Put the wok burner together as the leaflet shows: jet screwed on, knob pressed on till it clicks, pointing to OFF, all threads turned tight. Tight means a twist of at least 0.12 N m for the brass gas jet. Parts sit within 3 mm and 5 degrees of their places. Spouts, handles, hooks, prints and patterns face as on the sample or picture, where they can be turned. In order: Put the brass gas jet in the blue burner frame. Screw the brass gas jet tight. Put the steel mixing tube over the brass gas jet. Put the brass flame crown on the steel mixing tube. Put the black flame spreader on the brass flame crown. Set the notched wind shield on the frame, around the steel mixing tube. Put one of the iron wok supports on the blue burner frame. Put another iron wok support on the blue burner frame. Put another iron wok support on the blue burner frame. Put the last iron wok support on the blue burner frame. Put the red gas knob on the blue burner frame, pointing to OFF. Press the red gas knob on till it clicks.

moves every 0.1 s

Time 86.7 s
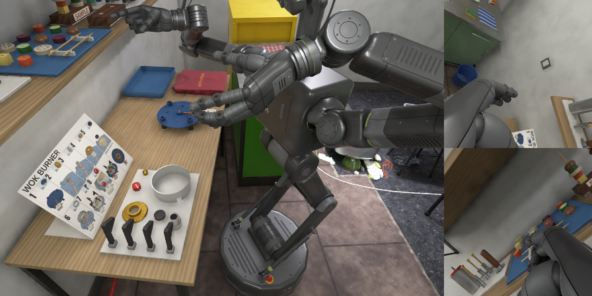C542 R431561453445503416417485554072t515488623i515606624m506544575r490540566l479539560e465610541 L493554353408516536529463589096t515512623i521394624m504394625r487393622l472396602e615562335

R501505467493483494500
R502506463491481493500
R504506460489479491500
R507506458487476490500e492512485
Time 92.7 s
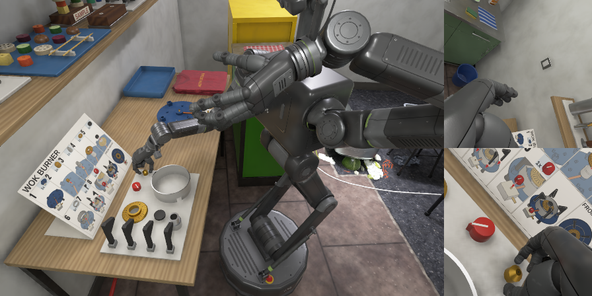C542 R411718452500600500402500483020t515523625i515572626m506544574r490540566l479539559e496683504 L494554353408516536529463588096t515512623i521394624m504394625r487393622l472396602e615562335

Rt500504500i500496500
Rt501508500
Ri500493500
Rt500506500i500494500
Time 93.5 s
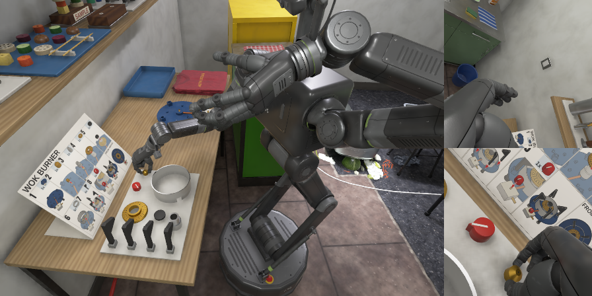C542 R411718452500600500402500483009t515529625i515563626m506544574r490540566l479539559e496683504 L494554353408516536529463588096t515512623i521394624m504394625r487393622l472396602e615562335

Rt503524492i504479492
Rm500500497r500500497l501500497
R500496500t502522493m500500497r500500497l501501498
R500488500500499500500t502521493m500500497l501501498
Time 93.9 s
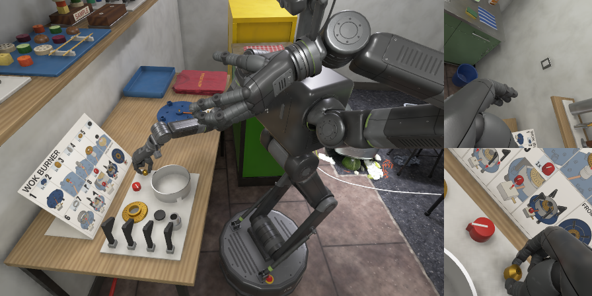C542 R411717452500600500402500483007t515531624i517563625m506544570r490540561l479540555e496683504 L493554353408516536529463588096t515512623i521394624m504394625r487393622l472396602e615562335

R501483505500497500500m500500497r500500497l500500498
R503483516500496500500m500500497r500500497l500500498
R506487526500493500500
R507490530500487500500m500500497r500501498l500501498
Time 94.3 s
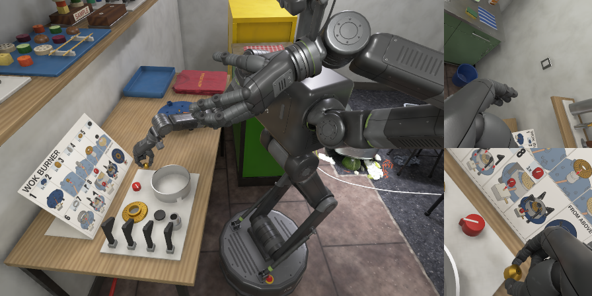C542 R412711458500600500403500475007t516531624i517563625m506544566r491540559l479540553e496682510 L493554353408516536529463588096t515512623i521394624m504394625r487393622l472396602e615562335

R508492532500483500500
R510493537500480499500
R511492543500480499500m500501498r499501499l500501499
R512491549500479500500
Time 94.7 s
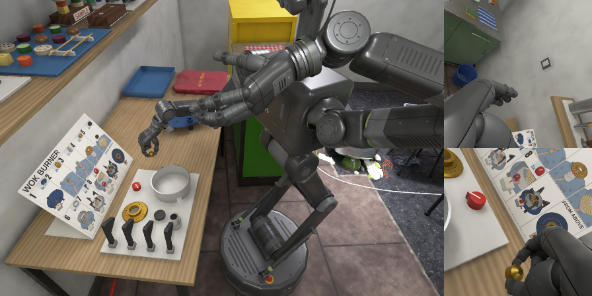C542 R416708474500600501413500451004t515534624i517560625m506544563r490541557l478541552e498676528 L493554353408516537529463588096t515512623i521394624m504394625r487393622l472396602e615562335

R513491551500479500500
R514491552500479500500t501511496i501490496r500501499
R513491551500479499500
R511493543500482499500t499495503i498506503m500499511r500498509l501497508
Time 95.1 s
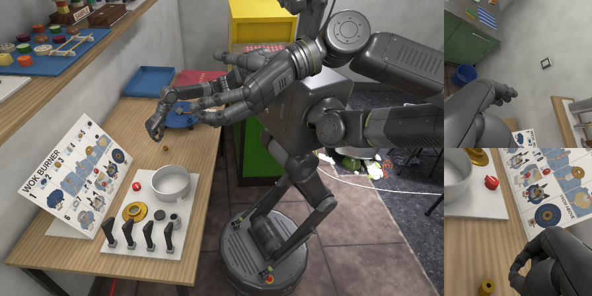C542 R421705494500600501431500428000t516542622i518552623m507545563r490542557l478541551e504664547 L494554353408516537529463588096t515512623i521394624m504394625r487393622l472396602e615562335

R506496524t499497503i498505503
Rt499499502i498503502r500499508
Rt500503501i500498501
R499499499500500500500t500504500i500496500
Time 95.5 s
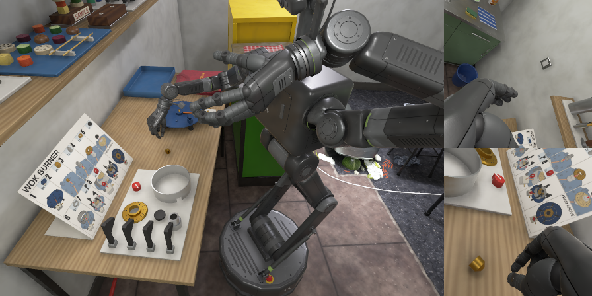C542 R422704498500600501434500424000t515541625i516555626m507544574r490540566l479539559e505660551 L494554353408516536529463589096t515512623i521394624m504394625r487393622l472396602e615562335

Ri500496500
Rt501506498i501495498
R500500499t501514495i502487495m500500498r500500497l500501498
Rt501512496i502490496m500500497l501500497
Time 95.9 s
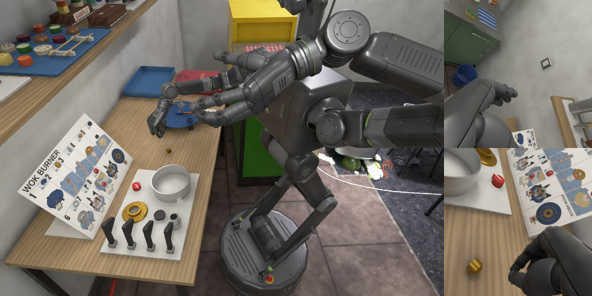C542 R422704498500600500434500424000t515543624i516553625m507544573r490540565l479539558e505660551 L494554353408516536529463589096t515512623i521394624m504394625r487393622l472396602e615562335

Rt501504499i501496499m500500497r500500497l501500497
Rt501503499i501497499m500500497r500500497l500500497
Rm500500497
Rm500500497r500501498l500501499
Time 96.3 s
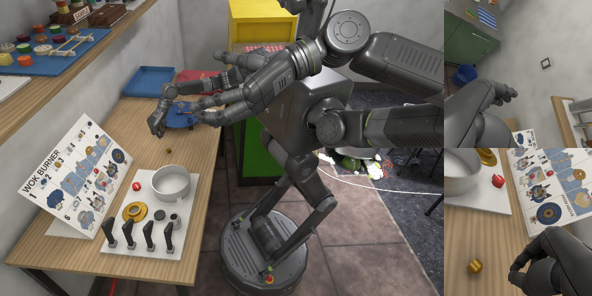C542 R422704498500600500434500424000t515542624i517554625m507544569r490540561l479539555e505660551 L494554353408516536529463589096t515512623i521394624m504394625r487393622l472396602e615562335

hold
Rl500501500
Ri500497499
Rm500500501
R499497500499500499500t500500499i500500499r500500501
R499493500497501497500t500490500i499508500m500500504r500500502l500500502
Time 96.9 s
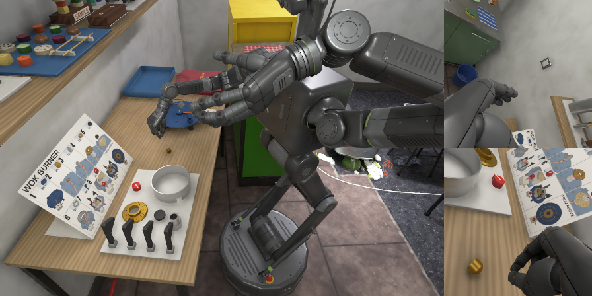C542 R422704498501600499434500424000t515542624i517555625m507544568r490541561l478540555e505660551 L494554353408516536529463589096t515512623i521394624m504394625r487393622l472396602e615562335

R499490499495503494500t500480500i499517500m500500502r500498503
R501492497493504491500t500479500i498519501m500500502r500498503
R503496496490504489500t500486500m500500502r500500502l500500502
R504500495488505488500t500494500r500500502
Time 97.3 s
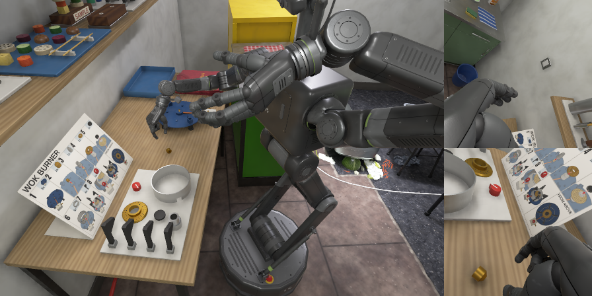C542 R424701497513598488431500428023t515521624i515574626m507544572r490540564l478540557e504659551 L494554353408516536529463589096t515512623i521394624m504394625r487393622l472396602e615562335

R505503494487506487500i500501500m500500502
R506504493487506487500m500500502r500500502l500500501
R507506493486506488500l501499502
R508507493486505488500t500501500i500499500
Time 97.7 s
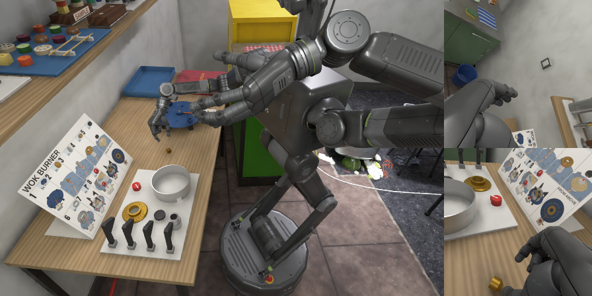C542 R427703494527591469425500434024t515520624i515574626m507544574r490540566l479540559e504663548 L494554353408516536529463589096t515512623i521394624m504394625r487393622l472396602e615562335

R508508493486505488500
R507508493486505488500
R505510495487506490500
R503512497489505491500
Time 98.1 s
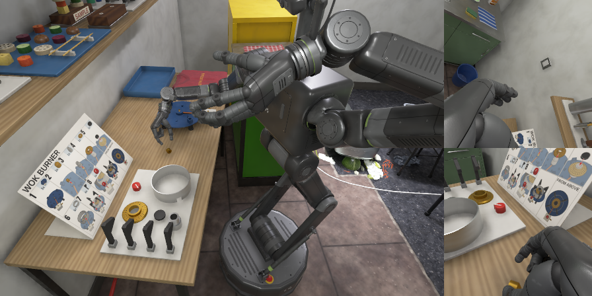C542 R430706491537579451420500440023t515521624i515574626m507544574r490540567l479539560e505667544 L494554353408516536529463589096t515512623i521394624m504394625r487393622l472396602e615562335

R501511499491504493500i500499499
R500509499493503495500
R499506500495502497500
hold
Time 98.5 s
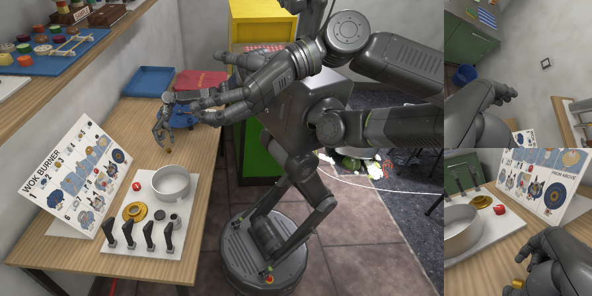C542 R430709491540571442418500442022t515521624i515572625m507544574r490540567l479539560e506670541 L494554353408516536529463589096t515512623i521394624m504394625r487393622l472396602e615562335

hold
R500500499
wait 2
R500501499
R500507500500500499500
R499515500
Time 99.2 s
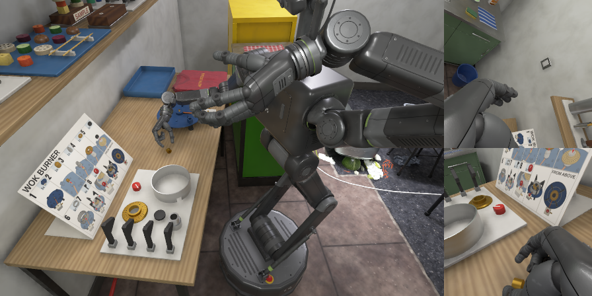C542 R431710491541571443418500442023t515521624i515572625m507544574r490540567l479539560e506670541 L494554353408516536529463589096t515512623i521394624m504394625r487393622l472396602e615562335

R499520500
R499520499
R500518499
R500515499
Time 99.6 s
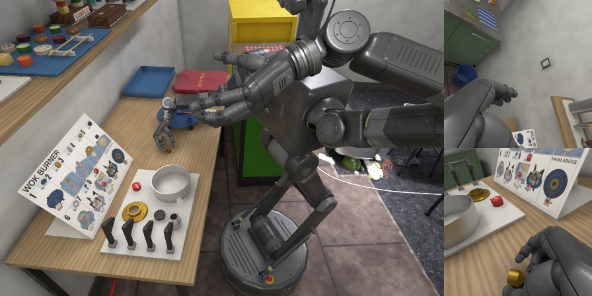C542 R430717491541571442418500442023t515521624i515572625m507544574r490540567l479539560e505672538 L494554353408516536529463589096t515512623i521394624m504394625r487393622l472396602e615562335

hold
R499503500
hold
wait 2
Rt500505500i500496500
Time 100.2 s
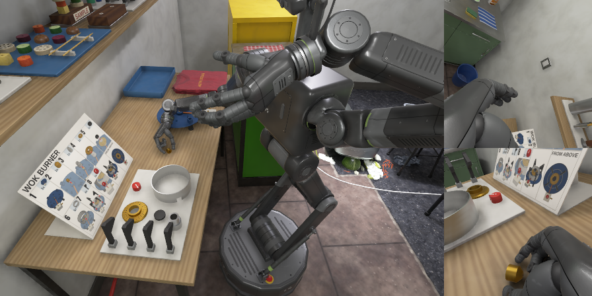C542 R430721491541571442418500442022t515521624i515572625m507544574r490540567l479539560e504673537 L494554353408516536529463589096t515512623i521394624m504394625r487393622l472396602e615562335

hold
hold
Rt500504500i500496500
Rt500504500
Rt500504500i500496500
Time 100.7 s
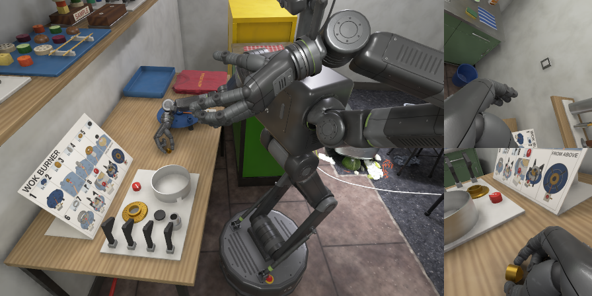C542 R430721491541571442418500442013t515527624i515567625m507544574r490540567l479539560e504673537 L494554353408516536529463589096t515512623i521394624m504394625r487393622l472396602e615562335

Rt500504500i500496500
Rt500504500i500496500
Rt500503499i500497499r500501499
Rt501512496i502487496m500500498r500500498l500500498
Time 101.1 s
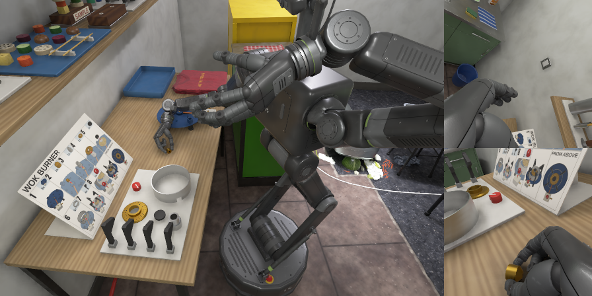C542 R430721491541571442418500442010t515530625i515565626m507544574r490540566l479539560e504673537 L494554353408516536529463589096t515512623i521394624m504394625r487393622l472396602e615562335

Rt502521492i504479492m500500497r500500497
Rt502524491i504477491m500500497r500500497l501500497
Ri504476491m500500497r500500497
Rm500500497r500500497l501500497
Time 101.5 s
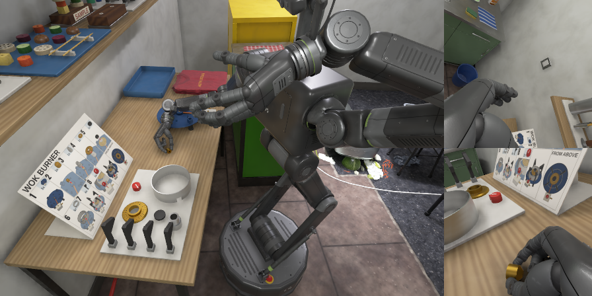C542 R430721491541571442418500442007t515532623i516564625m507544571r491540563l479539557e504673537 L494554353408516536529463589096t515512623i521394624m504394625r487393622l472396602e615562335

Rm500500497r500500497
Rm500500497r500500497l500500498
Rt505522492m500500497r499500497l500500498
hold
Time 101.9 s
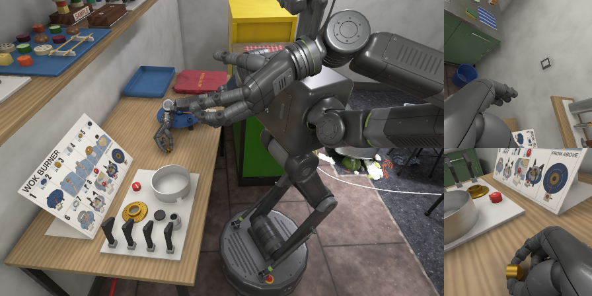C542 R430721491541571442418500442006t513532623i519564625m507544567r491540559l479539554e504673537 L494554353408516536529463589096t515512623i521394624m504394625r487393622l472396602e615562335

R499495499t506522492m500500497r500501498l500501498
R499489499501499501500
R500483499503498502500
R500480499506496504500m500501499r499501499l500501499
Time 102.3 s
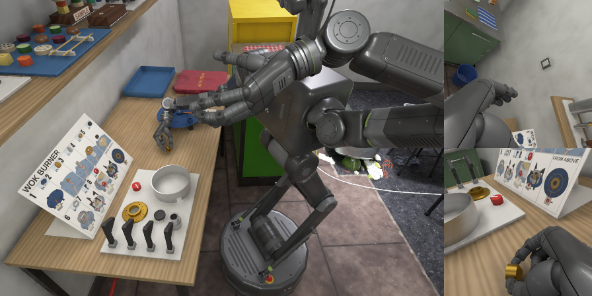C542 R430717491541572444419500441007t515532624i519563625m507544564r491540558l479540552e505672539 L494554353408516536529463589096t515512623i521394624m504394625r487393622l472396602e615562335

R501478504508495506500
R502476515510494508500
R503478521512492509500t505523491r500502499l500501499
R503484521513491511500
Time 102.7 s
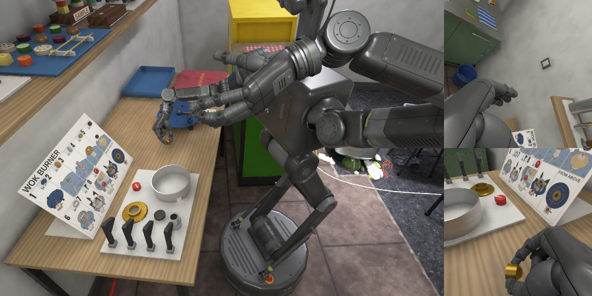C542 R431709496536583457424500435007t516532624i519563625m507545563r490541557l478542551e506666545 L494554353408516536529463589096t515512623i521394624m504394625r487393622l472396602e615562335

R503489519513491512500
R503492520513491512500
R504492522513490513500
R505492523512490513500t504522492i500476490
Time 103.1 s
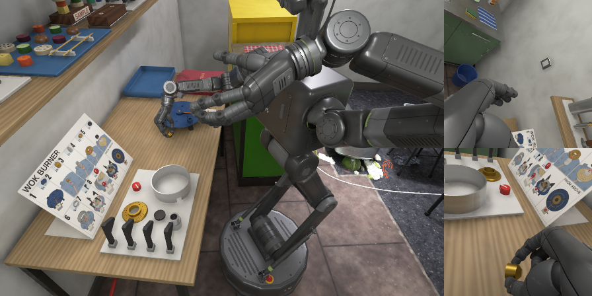C542 R432706505526594477433500426007t517532624i519564625m507545563r490543556l478542551e509661552 L494554353408516536529463589096t515512623i521394624m504394625r487393622l472396602e615562335

R505492526512491514500
R505492528512491514500
R505493530512491515500
R505492530511490515500
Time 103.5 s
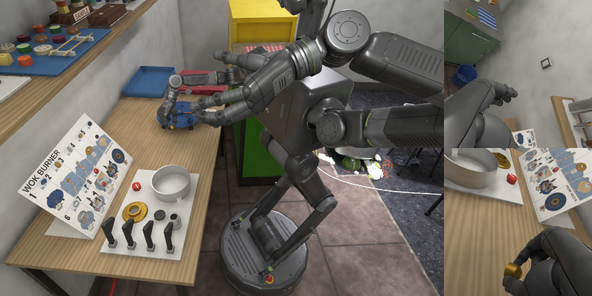C542 R433704515510599493441500419007t521532624i515563625m507545563r490543556l478542551e516657557 L494554353408516536529463589096t515512623i521394624m504394625r487393622l472396602e615562335

R506493530510490515500t499522492i504477491
R506493530509491515500
R506494530509491516500
R505494530509491516500
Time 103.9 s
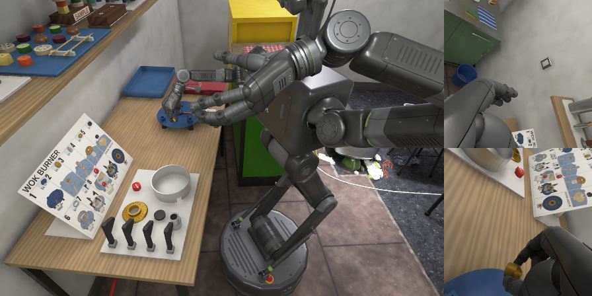C542 R435701528489599506452500412007t520532624i515564625m507545563r490543556l478542551e526656559 L494554353408516536529463589096t515512623i521394624m504394625r487393622l472396602e615562335

R505494530509491516500t498522492
R505494529508491517500
R506495527507490517500
R506496525506490517500
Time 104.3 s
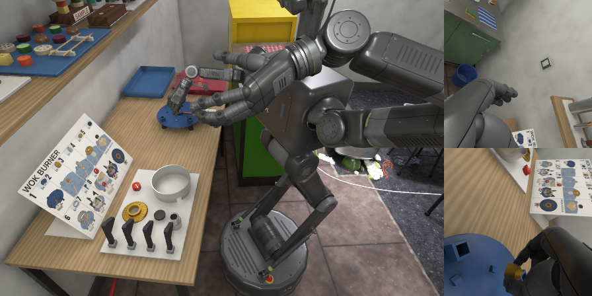C542 R436698542462592514465500406007t519532624i515564625m507545563r490543556l478542551e536658557 L494554353408516536529463589096t515512623i521394624m504394625r487393622l472396602e615562335

R505497523506491517500
R504498521506491517500t498522492
R504499521505492516500
R503500525503494512500
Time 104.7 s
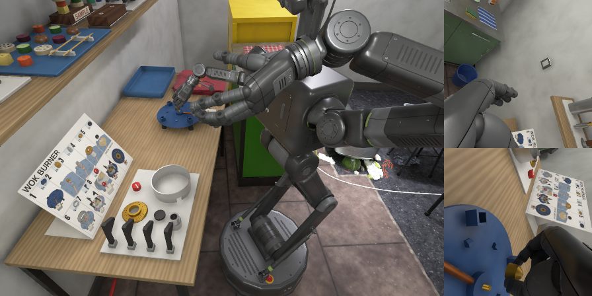C542 R437697551441579514477500403007t517532624i515564625m507545563r490543556l478542551e543662554 L494554353408516536529463589096t515512623i521394624m504394625r487393622l472396602e615562335

R503503522502495509500
R501508512502495508500
R500510503502497506500
hold
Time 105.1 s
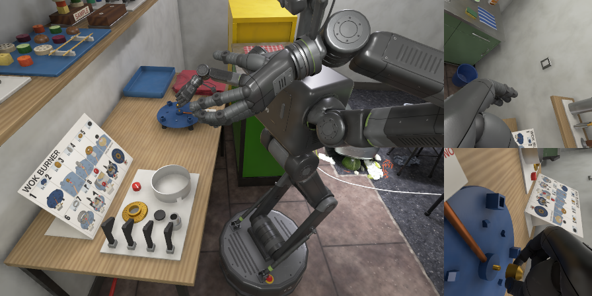C542 R438700557431572512483500401007t516532624i515564625m507545563r490543556l478542551e544665551 L494554353408516536529463589096t515512623i521394624m504394625r487393622l472396602e615562335

hold
Rt500522492i504476490
hold
R500500499
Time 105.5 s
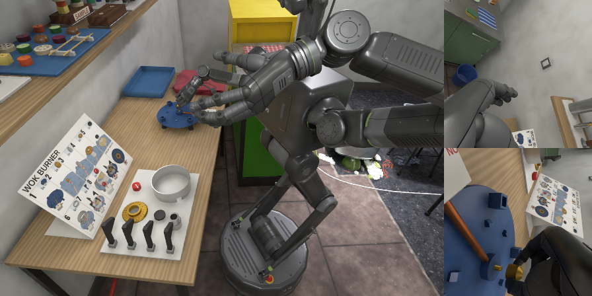C542 R438700557431571512483500401007t516532624i515563625m507545563r490543556l478542551e544665551 L494554353408516536529463589096t515512623i521394624m504394625r487393622l472396602e615562335

R501501498501500501500
R502504498502500503500
R502505498502500503500
R502505499502500502500
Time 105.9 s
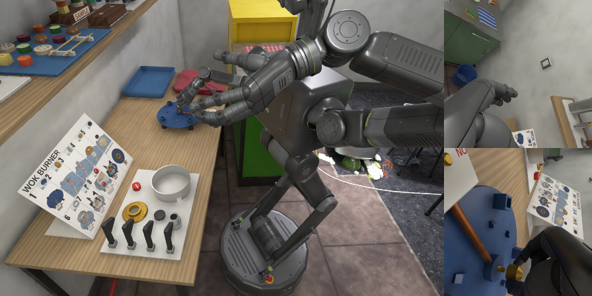C542 R438701557429569513483501401007t515532624i515563625m507545563r490543556l478542551e545666549 L494554353408516536529463589096t515512623i521394624m504394625r487393622l472396602e615562335

R501505499
R500505499
R499505499
R499505499
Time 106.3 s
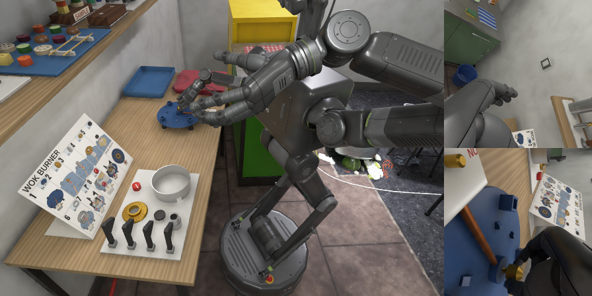C542 R439704557428568514483502401007t515532624i515563625m507545563r490543556l478542551e546667548 L494554353408516536529463589096t515512623i521394624m504394625r487393622l472396602e615562335

R499506499
R499505499
hold
R500499499
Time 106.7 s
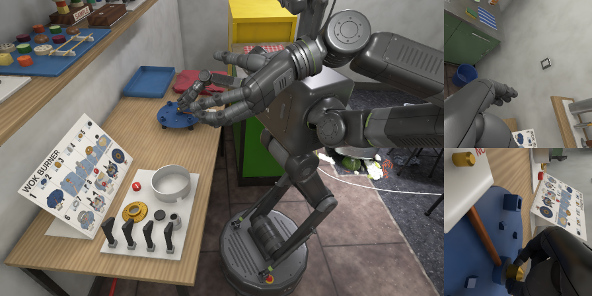C542 R439705557428568514483502401007t515532624i515563625m507545563r490543556l478542551e545668547 L494554353408516536529463589096t515512623i521394624m504394625r487393622l472396602e615562335

hold
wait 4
Rt501515495i503484495
Rt500504499i501496499
R500499499t500499500i500501500
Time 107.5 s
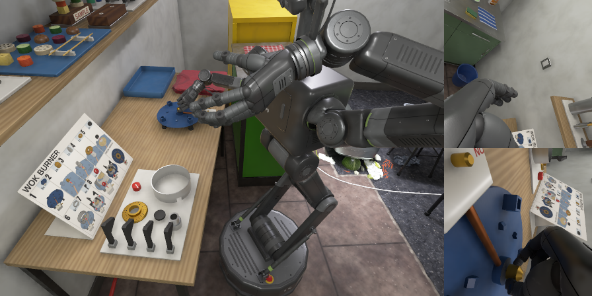C542 R439705557428568514483502401010t515530624i515565625m507545563r490543556l478542551e545668547 L494554353408516536529463589096t515512623i521394624m504394625r487393622l472396602e615562335

Rt500499500i500501500
Rt500498500i500501500
Rt500498500i500502500
Rt500497500i500503500
Rm500500501
Rt500497500i500501500m500499505r500498503l500500503
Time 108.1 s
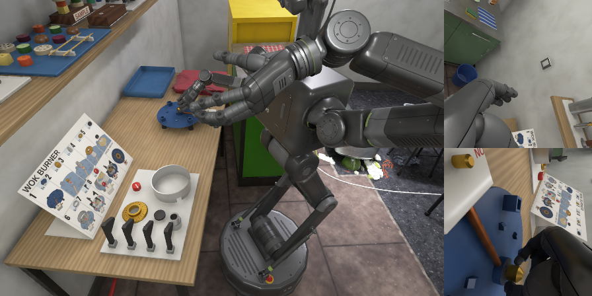C542 R439705557428568514483502401015t515527624i515568625m507545564r490543556l478542551e546668547 L494554353408516536529463589096t515512623i521394624m504394625r487393622l472396602e615562335

Rm500500506r500498506l500499504
Rm500500506r500499504l501498506
Rm500500503r500500502l500498503
R499499499500500499500m499500502r500500502l500499502
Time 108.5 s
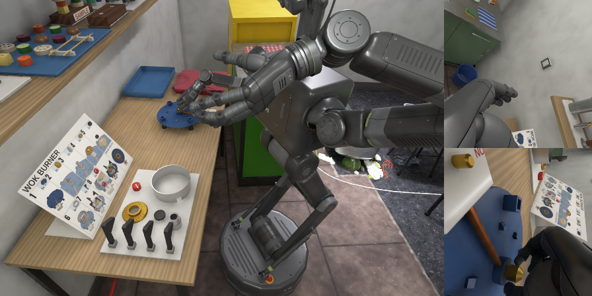C542 R439705557428568514483502401016t515525624i515568625m507544570r490541561l478540556e546668547 L494554353408516536529463589096t515512623i521394624m504394625r487393622l472396602e615562335

R498498500499500496500m499500502l500500502
R498498500498500492500r500500502
R498498500498500489500m500500502r500500502
R498498499497500486500m500500502r500500502l501500501
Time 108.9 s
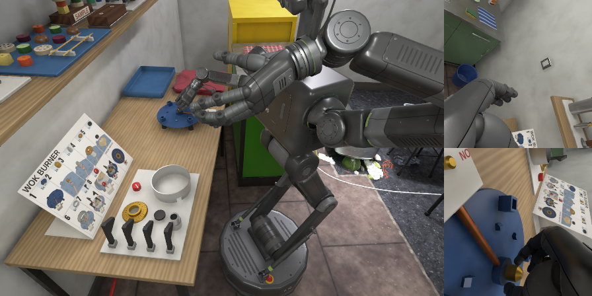C542 R439705557435575513483502401016t515525624i515569625m506544572r490541563l478540558e543665551 L494554353408516536529463589096t515512623i521394624m504394625r487393622l472396602e615562335

R497497500497500484500r500500502
R496497500496500482500m500500502r500500502l500499501
R496497500496500481500l500499501
R496497499496500481500
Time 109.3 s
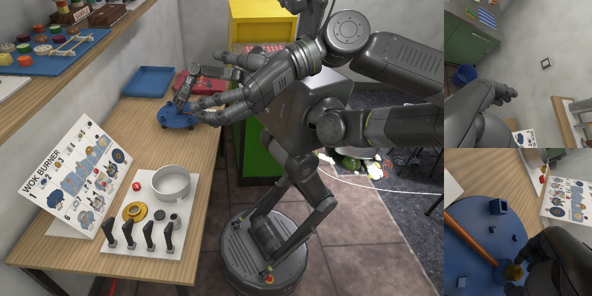C542 R438705557457590508484501401016t515525624i515569625m506544574r490541566l478539560e534658558 L494554353408516536529463589096t515512623i521394624m504394625r487393622l472396602e615562335

R496497499497500481500
R496498499497500482500
R496497499496500482500
R497498500496500482500
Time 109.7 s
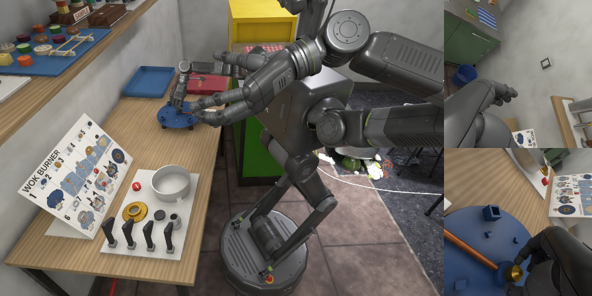C542 R438704557481598503484500401016t515525624i515569625m506544574r490541566l479539560e522651562 L494554353408516536529463589096t515512623i521394624m504394625r487393622l472396602e615562335

R497498500497500484500
R497498499498501487500
R497498499498501490500
R498498499499500493500
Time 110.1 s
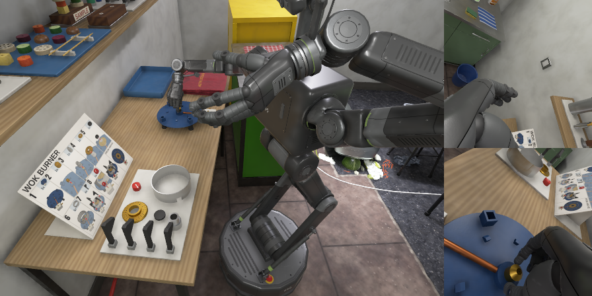C542 R438704557498600500483500401016t515525624i515569625m506544574r490541566l479539560e513646563 L494554353408516536529463589096t515512623i521394624m504394625r487393622l472396602e615562335

R499499499499500496500
hold
hold
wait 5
Rt500503500i500497500
